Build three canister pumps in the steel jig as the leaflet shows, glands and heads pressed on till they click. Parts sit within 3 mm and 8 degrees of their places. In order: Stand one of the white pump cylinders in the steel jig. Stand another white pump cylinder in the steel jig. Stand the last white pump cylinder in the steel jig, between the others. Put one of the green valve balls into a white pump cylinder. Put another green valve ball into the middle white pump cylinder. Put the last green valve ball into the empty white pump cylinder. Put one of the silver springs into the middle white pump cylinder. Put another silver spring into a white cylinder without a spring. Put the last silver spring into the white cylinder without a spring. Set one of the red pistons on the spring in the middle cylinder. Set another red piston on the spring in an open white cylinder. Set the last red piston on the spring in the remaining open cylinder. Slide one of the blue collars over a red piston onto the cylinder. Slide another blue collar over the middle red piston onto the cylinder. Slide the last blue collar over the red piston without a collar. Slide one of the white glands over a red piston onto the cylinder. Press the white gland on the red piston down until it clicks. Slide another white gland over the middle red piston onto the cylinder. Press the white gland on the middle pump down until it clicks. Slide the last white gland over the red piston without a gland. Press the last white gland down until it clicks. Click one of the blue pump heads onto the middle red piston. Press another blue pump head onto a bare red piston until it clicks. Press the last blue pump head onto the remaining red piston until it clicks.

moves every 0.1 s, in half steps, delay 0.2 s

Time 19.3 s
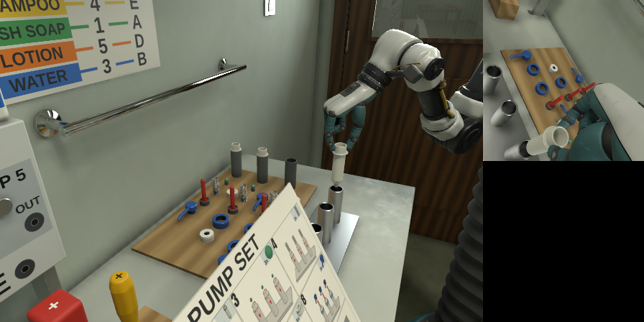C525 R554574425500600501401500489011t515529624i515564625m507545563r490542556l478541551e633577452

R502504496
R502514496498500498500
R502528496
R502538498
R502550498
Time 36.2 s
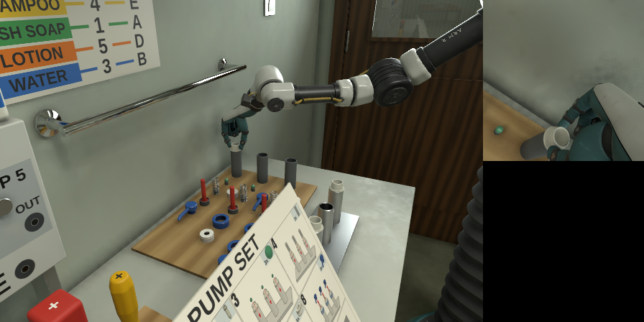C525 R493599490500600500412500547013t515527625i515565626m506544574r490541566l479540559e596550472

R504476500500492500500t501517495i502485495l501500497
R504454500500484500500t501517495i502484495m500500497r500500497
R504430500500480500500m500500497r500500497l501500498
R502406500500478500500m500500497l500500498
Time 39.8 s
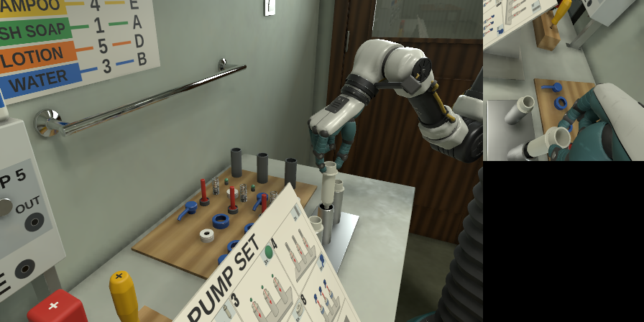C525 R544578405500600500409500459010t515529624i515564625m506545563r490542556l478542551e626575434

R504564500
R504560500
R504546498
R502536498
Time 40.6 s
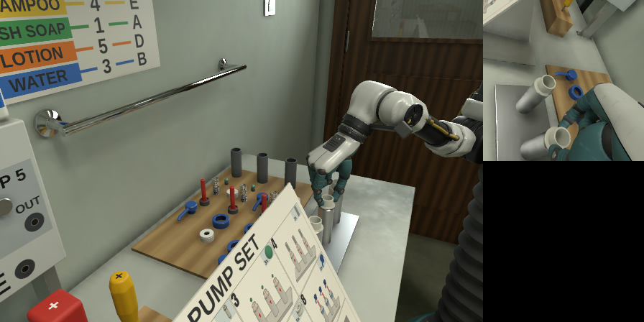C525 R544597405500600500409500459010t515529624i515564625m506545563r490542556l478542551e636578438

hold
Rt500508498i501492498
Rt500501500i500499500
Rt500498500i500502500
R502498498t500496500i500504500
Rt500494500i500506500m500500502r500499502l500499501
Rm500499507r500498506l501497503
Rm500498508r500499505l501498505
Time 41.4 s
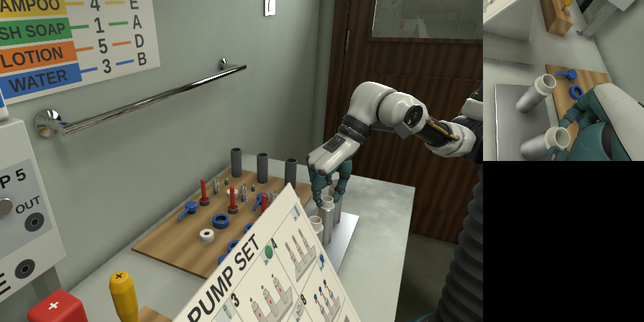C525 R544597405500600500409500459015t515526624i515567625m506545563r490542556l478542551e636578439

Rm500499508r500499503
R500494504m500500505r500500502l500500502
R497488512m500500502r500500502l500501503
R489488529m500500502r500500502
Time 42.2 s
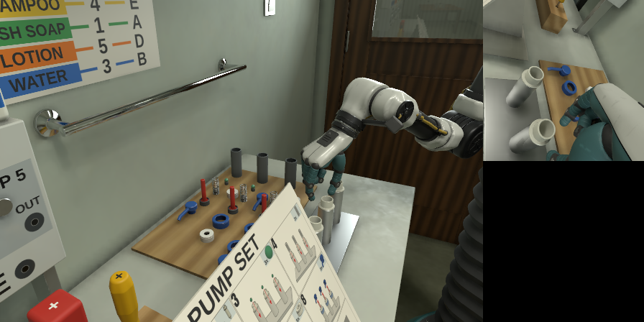C525 R541596412500600500409500459021t515522624i515572626m506543574r490541563l478540558e633577446

R467520593
R467524591
R467528589l501500501
R468534587
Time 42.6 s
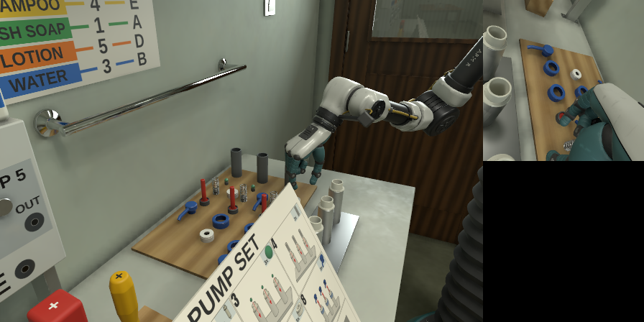C525 R534600431500600500409500459021t515522624i515572626m506543574r490541565l478539559e628571470

R468542585
R473546574
R481548554
R489540533
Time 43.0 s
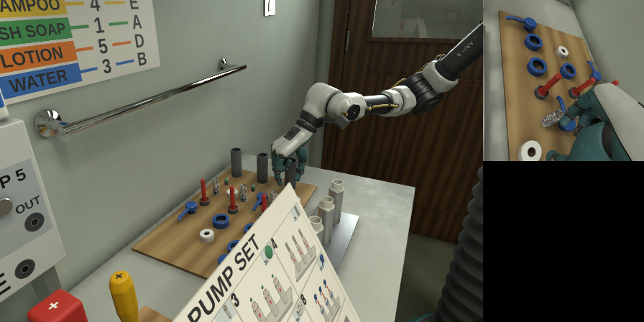C525 R528608448500600500409500459021t515522624i515572626m506543574r490541566l479539560e625562487

R497528514
R500514504
hold
hold
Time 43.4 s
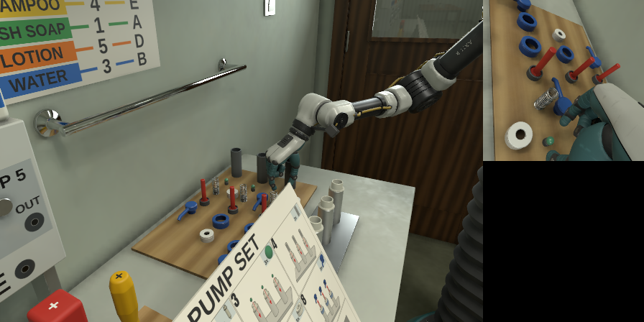C525 R525615455500600500409500459021t515522624i515572626m506543574r490541566l479539560e624561488

R500496498
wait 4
R500496498
hold
hold
hold
R502506498500498500500t500504500i500494500
R502514498
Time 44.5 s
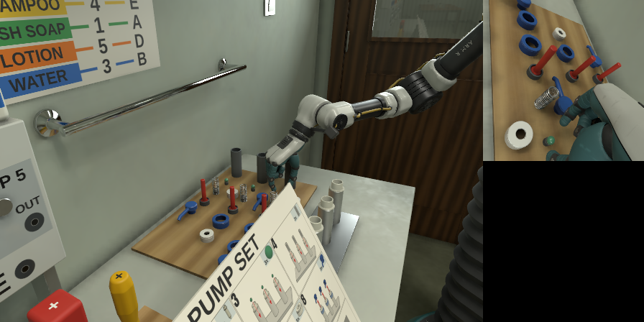C525 R525616455500600500409500459021t515522624i515572626m506543574r490541566l479539560e624562487

R502518498t500504500i500494500
R500516500t500503501i500494500
R500512500t500503500i500494500
R502508498t500504500i501494500
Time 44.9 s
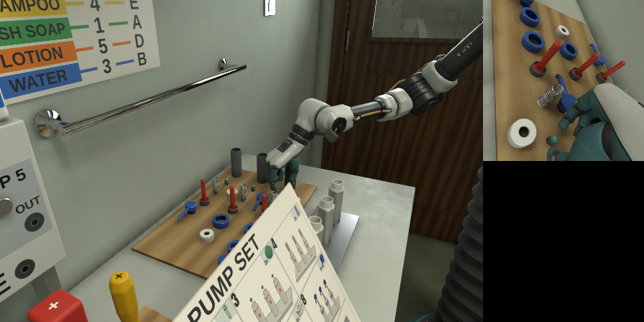C525 R525619455500600500409500458014t515526624i515566626m506543574r490541566l479539560e624562486

R502502498t500505500i501494500
Ri501494500
Rt500504500i501494500
Rt500505500i501494500
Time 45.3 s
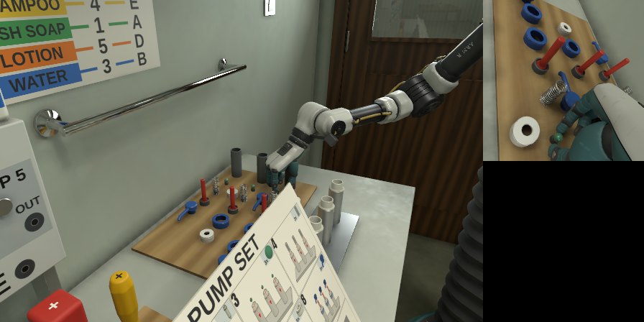C525 R525621455500600500409500458006t515530624i516559626m506543574r490541566l479539560e624563485

Rt500503500i500499500
Rt500504499i500494498l500500499
Rt500508497i501489495m500500498r500500498l500500498
Rt501512496i502488495m500500497r500500497l501500497
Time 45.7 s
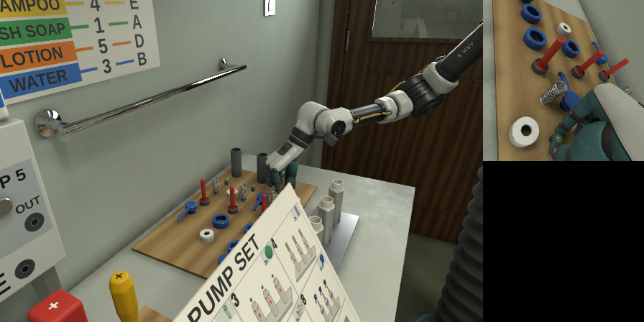C525 R525621455500600500409500458002t515532625i516556627m506543574r490541566l479539560e624563485

R502496500t501514496m500500497
R502486498t501515496i502487495m500500497r500500497l501501497
R502470496502502500500t502514496m500500497r500500497
R511448487502504500500m500500497l500500498
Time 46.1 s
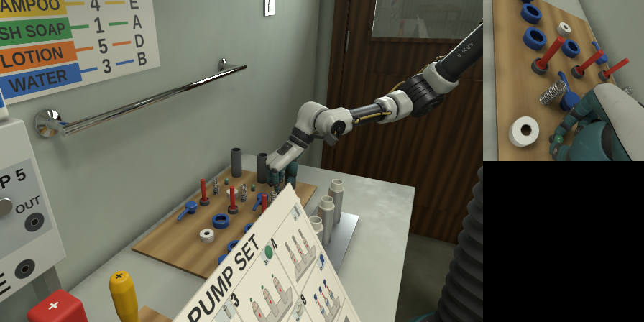C525 R525621455500600500409500458001t515533624i516555626m506543571r490540563l479539557e624563485

R522432476500504498500m500500497r500500497l500500498
R538424457500504500500
R554424443500504500500m500500497r500501497l500501498
R565428430500506500500
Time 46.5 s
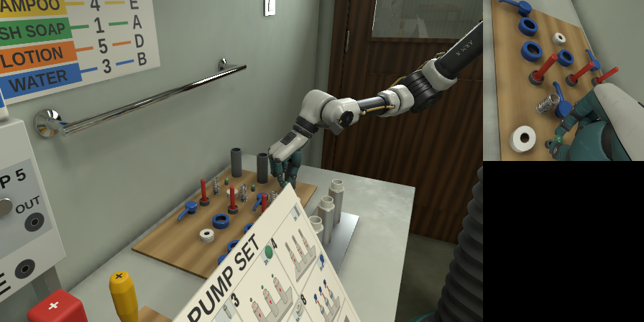C525 R528610452500600501408500460001t515533624i516555626m506543567r490540560l479540554e625561489

R567434426m500500497r500501498l500501498
R570444422500504498500
R570452422500504498500
R563464428500504498500m500501499r500501499
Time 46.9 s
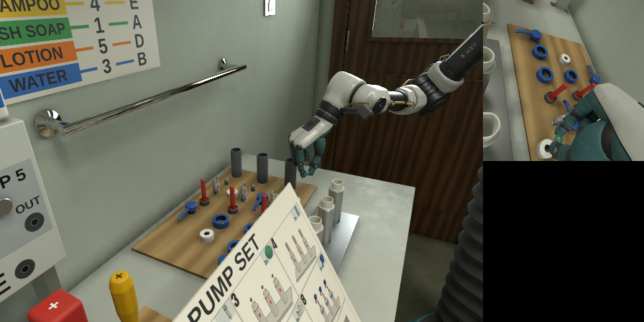C525 R540597439499600501407500464001t515533624i516555626m506543564r490541557l478541552e630563488

R554478441500504498500
R536494459
R518504478
R507506491500500500500
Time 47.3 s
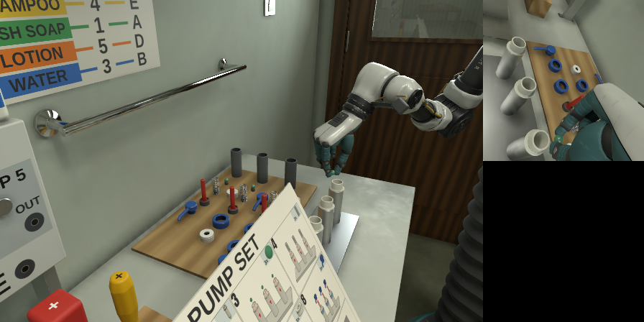C525 R552591426500600500406500467001t515533624i516555626m506544563r490542556l478541551e638574471

hold
hold
R500496498
hold
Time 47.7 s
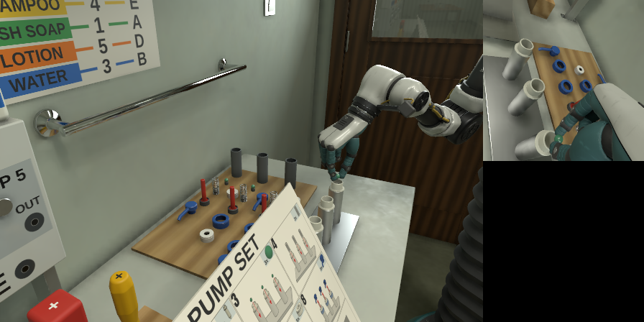C525 R553592425500600500406500467001t515533624i516555626m506544563r490542556l478541551e641576466

Rt501507498i501493498
Rt500499500i500499500
Rt500498500i500502500
Rt500496500i499504500
Rt500490500i499513499m500500502r500499502l500499501
Rt500487500i499516499m500499505r500497503l500499504
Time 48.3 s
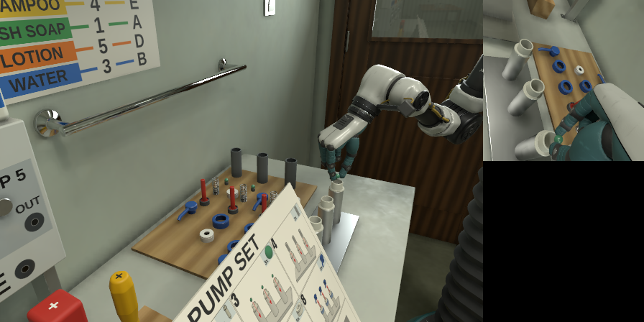C525 R553592425500600500406500467004t515531625i516556626m506544563r490542556l478541551e641576466

Rt500493500i499512499m500499504r500499506l500499503
Rt501499500i500505500m500499507r500499504l501499506
Rt500502500m500500506r500500503
Rm500500506r500500502l501499504
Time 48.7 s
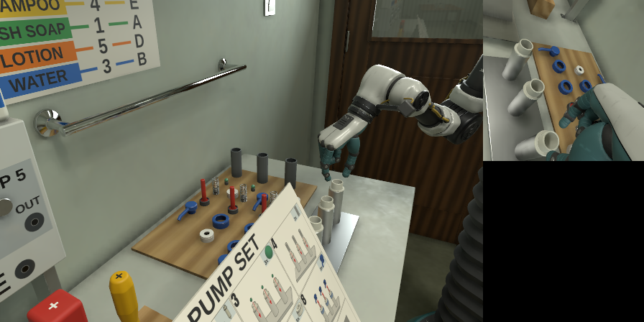C525 R553592425500600500406500467022t515520625i515570625m506544567r490540560l478540554e641576466

R496496502t500501500m500500502r500500502l500500502
R487494511m500500501r500500502
R469498525r500500502l500500501
R452506540r500500502
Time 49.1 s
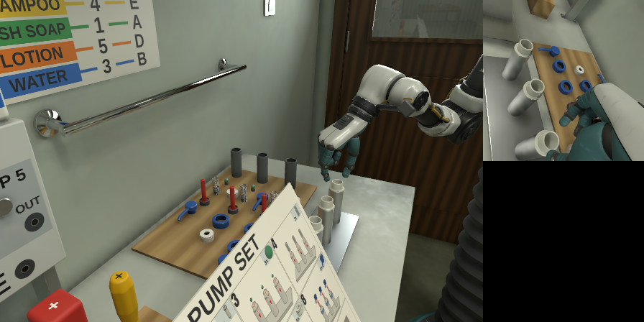C525 R553592425500600500406500467020t515522625i515571626m507543573r490540563l479539559e641576466

R437516554
R423524565
R417530570
R417534570
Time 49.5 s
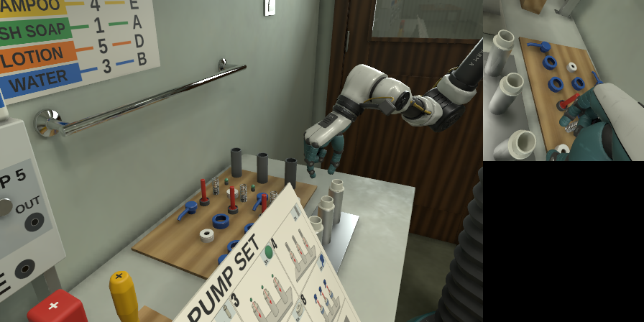C525 R544594432500600500406501467020t515523625i515571626m507543573r490540566l479539560e633570478

R415538570
R417540570m500500501
R419540569500502502500
R419544569
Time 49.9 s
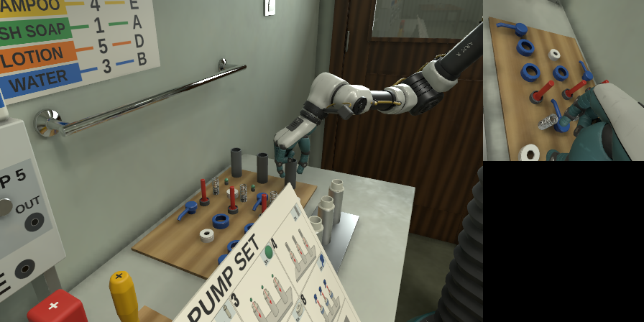C525 R528601447501600500406501467020t515523625i515571626m507543573r490540566l479539560e623562487

R426546561
R441542549
R461534532
R478524516
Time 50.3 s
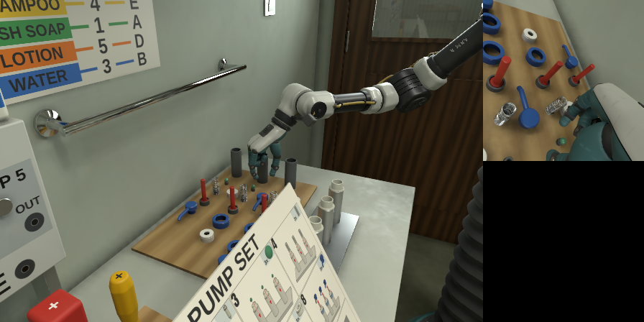C525 R511610461501600500405501468019t515523625i515571626m507543574r490540566l479539560e613559482

R493514505
hold
hold
hold
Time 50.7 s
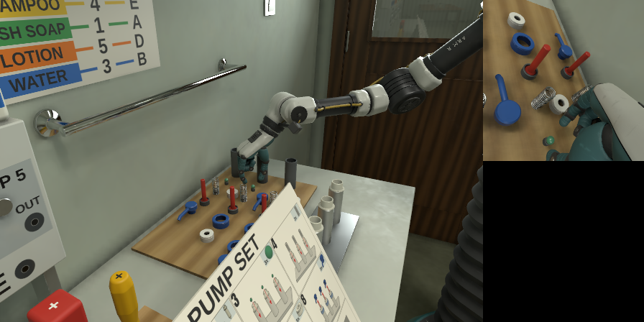C525 R505616465501600500405500467019t515523625i515571626m507543574r490540566l479539560e607558477

hold
R502504498t500506500i500495500
R500512498500498500500
R500516498i500494500
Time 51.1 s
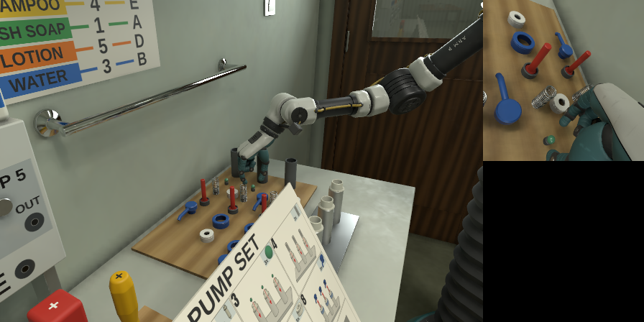C525 R505616465500600500405500467019t515523625i515571626m507543574r490540566l479539560e608558477

R502514498t500505500i500494500
R502510498t500505500i500494500
R502506500i500494500
Rt500505500i501494500
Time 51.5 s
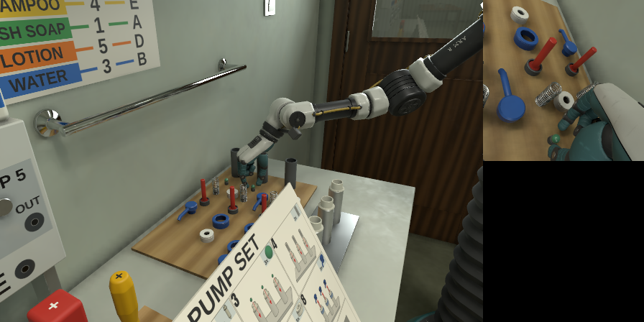C525 R505620465500600500406500467009t515530625i515564626m507543574r490540566l479539560e607558475

R504498498t500505500i501494500
Rt500505500i501494500
Rt500503499i500497499
Rt501506497i501493497m500500499r500500499l500500499
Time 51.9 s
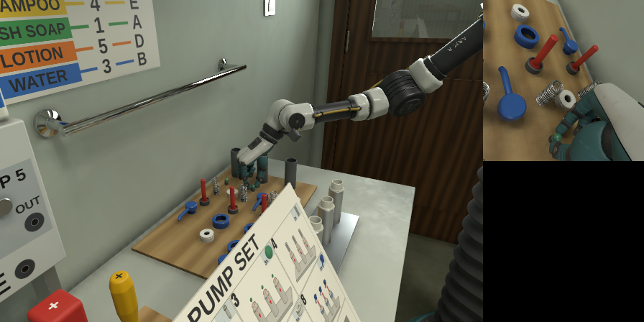C525 R505621465500600500406500467002t515534625i516558626m507543574r490540566l479539560e607559475

Rt502511496i502489495m500500497r500500497l501500497
Rt501512496i502487495
Ri502488496m500500497r500500497
Ri502489496m500500497r500500497l501500497
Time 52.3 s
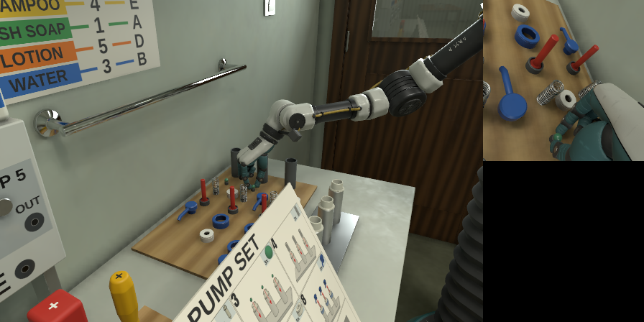C525 R505621465500600500406500467000t515535624i516557625m507543573r490540564l479539558e607559475

Rm500500497
Rm500500497r500500497
Rt502512496m500500497r500500497l500500498
hold
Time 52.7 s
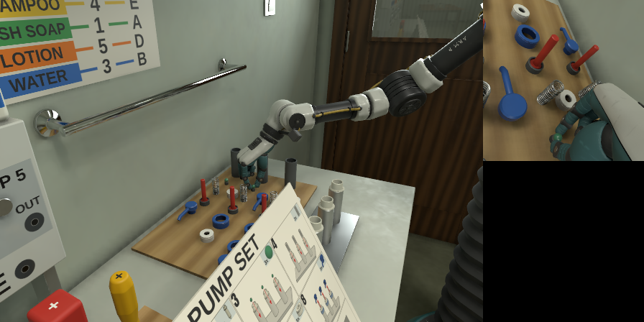C525 R505621465500600500406500467000t515535624i516557625m507543569r491540561l480539555e607559475

Rm500500497r499501498l500500498
hold
R504490498t502511497m500500497l500501499
R507478495m500501498r500501499l500501499
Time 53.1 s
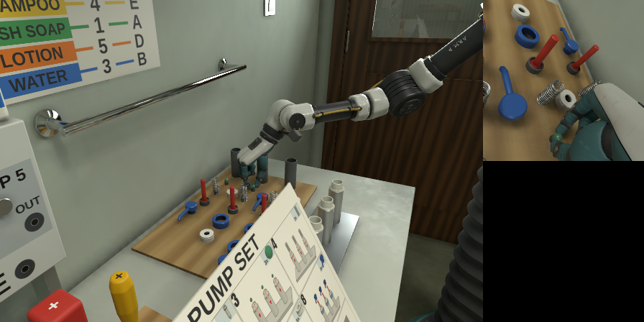C525 R505621465500600500406500467000t515535624i516557625m507543566r490540558l479539553e607559475

R514462483500498502500
R526448464
R540442444500496500500m500501499r500501499l500501499
R549440424
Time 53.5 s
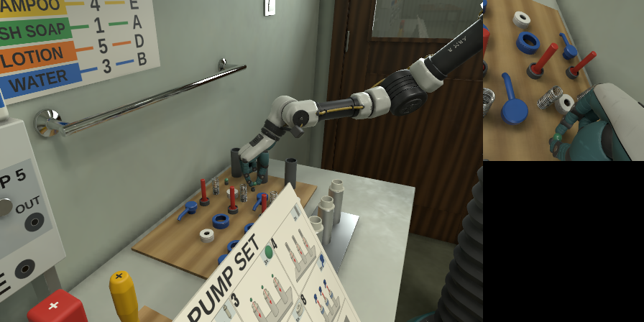C525 R507616463500600500406500466001t515535624i517557625m507544564r490541557l479540552e608559477

R557444413500496500500
R561448407500496500500t502512496r499502499
R561452407
R559454407500496498500
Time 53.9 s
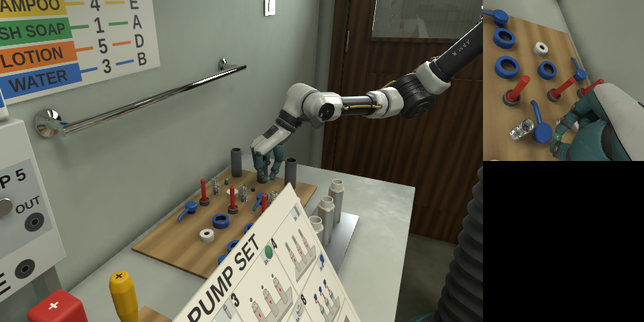C525 R516606449499600500407499464001t515535624i517557625m507545563r490542556l478541551e615562479

R562458403
R562460403500496500500
R564464402
R563466404500496500500
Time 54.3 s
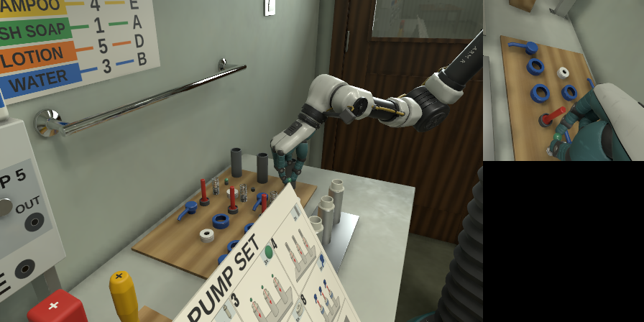C525 R528597430500600500407500462001t515535624i516557625m507545563r489543556l478541551e621569471

R559474411500496498500
R550482420
R538492441500498498500
R524500464
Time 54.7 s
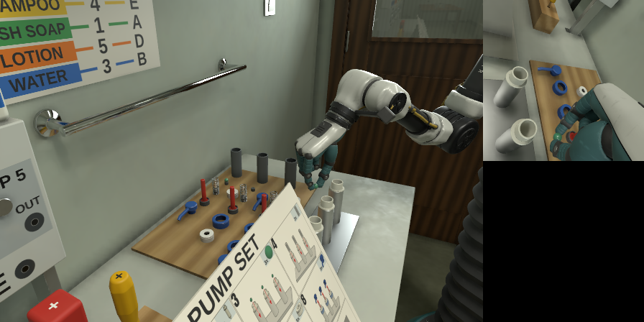C525 R540592412499600500408499460001t515535624i516557625m507545563r489543556l478541551e629576451

R511502485500498500500
hold
R502500498
hold
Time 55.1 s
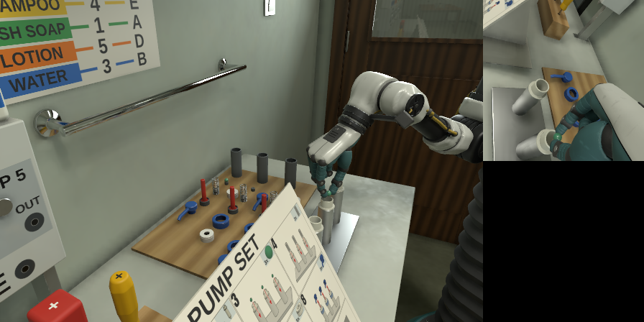C525 R544592406500600500409500459001t515535624i516557625m507545563r489543556l478541551e634578439

hold
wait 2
Rt501506498i500494498
Rt499500500i500499500
Rt500498500i500502500
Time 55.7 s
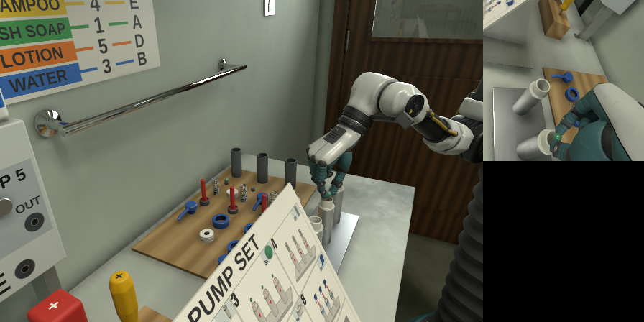C525 R544592406500600500409500459001t515535624i516557625m507545563r489543556l478541551e634578439

Rt500496500i500504500
Rt501490500i500511500m500500502r500499502l500499502
Rt500488500i499513500m500498506r501496503l501497503
Rt500492500i499509500m500499505r500499505l501498505
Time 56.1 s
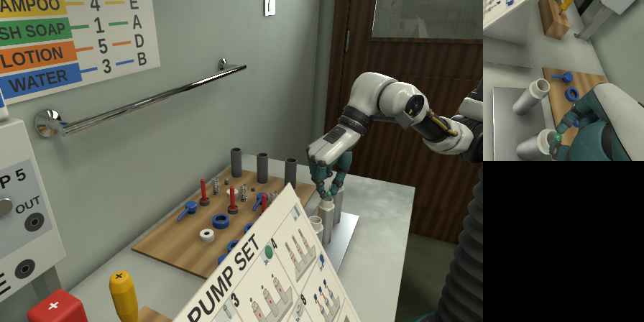C525 R544592406500600500409500459006t515532624i516560625m507545563r489543556l478541551e634578439

Rm499499508r500499503
Rr500501505
Rm500500502r500499505l500500502
R500496504m500500502r500499505
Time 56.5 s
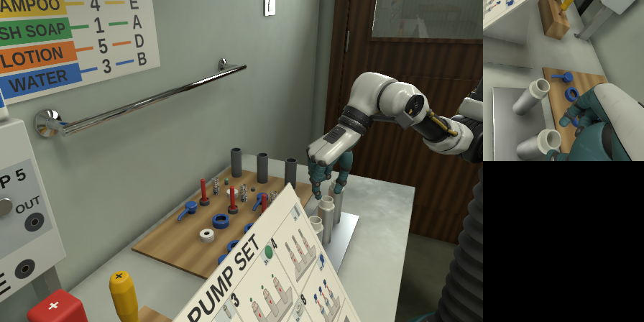C525 R544592406500600500409500459020t515522624i515571626m506544570r490541561l479539556e634578439

R496498516m500500502r500500502l500500502
R491500533r500500501
R483502555l501500502
R477502572
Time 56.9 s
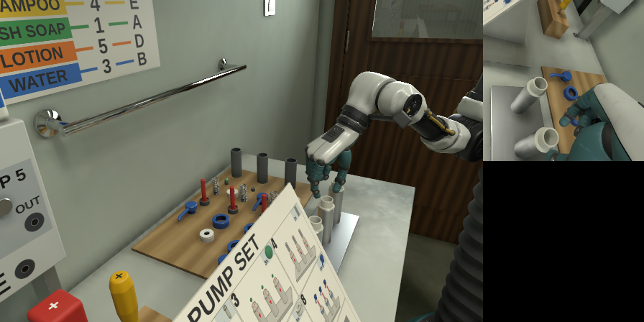C525 R543592408500600500409500459020t515522624i515571626m506543573r490540565l478539558e633578441

R471502588
R472502586
R475500574
R483500553
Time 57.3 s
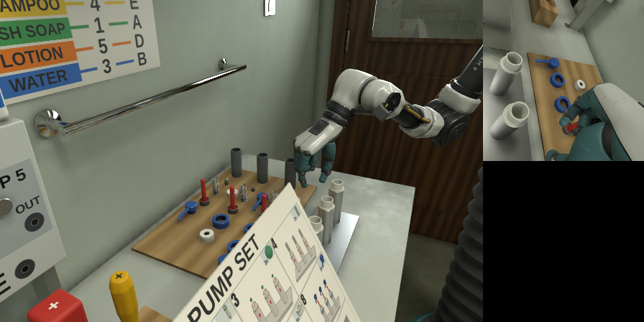C525 R538593423500600500409500459020t515522624i515571626m506543574r490540566l479539559e629575460

R491500533
R496498516
hold
hold
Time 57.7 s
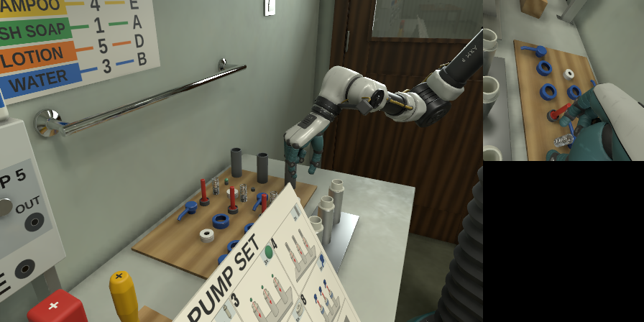C525 R535594433500600500409500459020t515522624i515571626m506543574r490540566l479539559e626568478

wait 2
R500498500
hold
R500498498
hold
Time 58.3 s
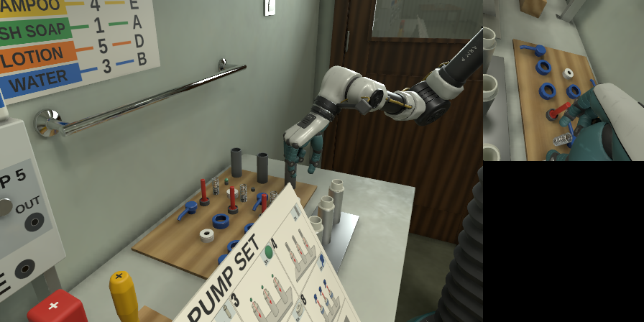C525 R535594433500600500409500459020t515522624i515571626m506543574r490540566l479539559e625567479

R500498498
hold
hold
B503501505
B509505519
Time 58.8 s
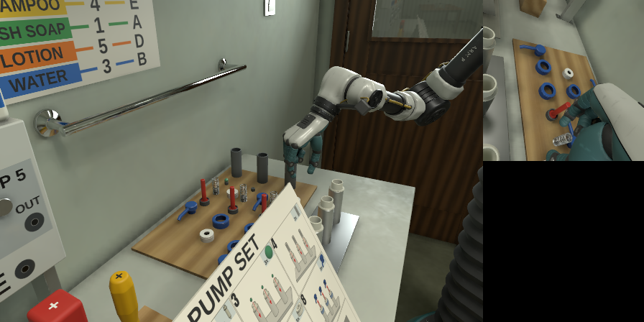C525 R534594433500600500409500459020t515522624i515571626m506543574r490540566l479539559e625567479

B517511537
B523515548
B524514548
B519510537
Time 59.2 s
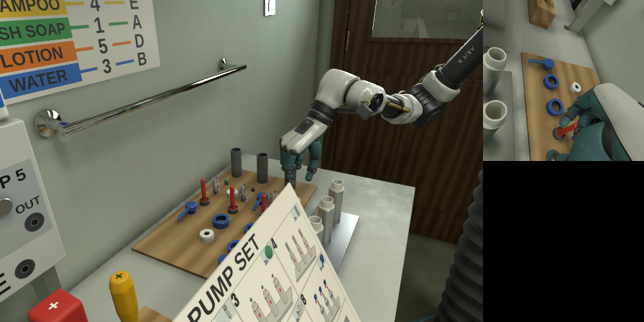C525 R531594420499600500412499453020t515522624i515571626m506543574r490540566l479539559e620567472

B509505519
hold
hold
hold
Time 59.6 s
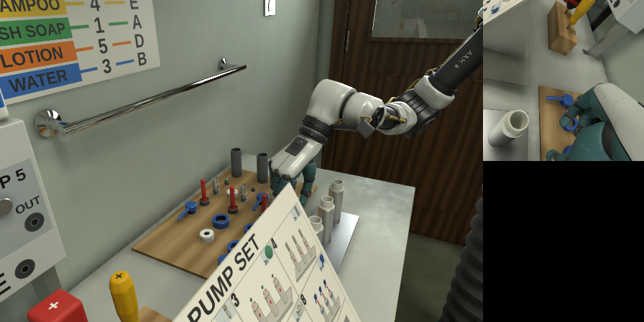C525 R525595398500600501416501445020t515522624i515571626m506543574r490540566l479539559e608567459

hold
hold
hold
hold
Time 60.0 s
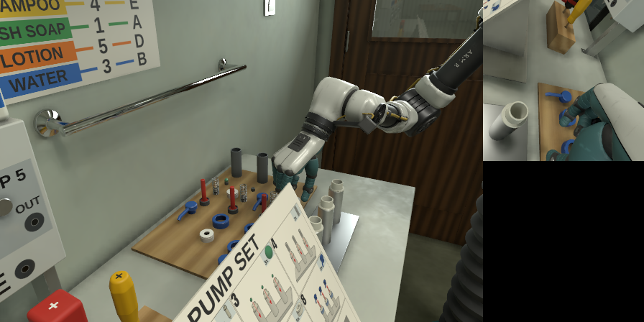C525 R526594401500600500416500445020t515522624i515571626m506543574r490540566l479539559e609567459

hold
hold
hold
R496500509500504500500
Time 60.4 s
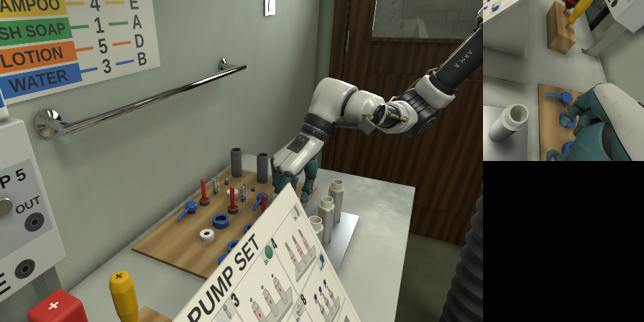C525 R526594400500600500416500445020t515522624i515571626m506543574r490540566l479539559e609567459

R488502524500510500500
R476506545500516500500
R467510564500518500500
R458516582500520500500
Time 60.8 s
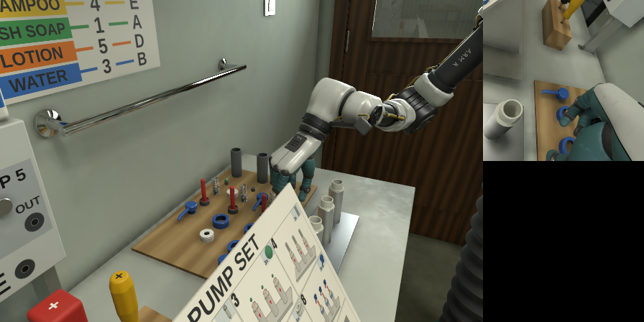C525 R524595403500600500414500449020t515522624i515571626m506543574r490540566l479539559e608566461

R452518593500520500500
R448518598500520500500
R448518598502520500500
R448520598501520502500
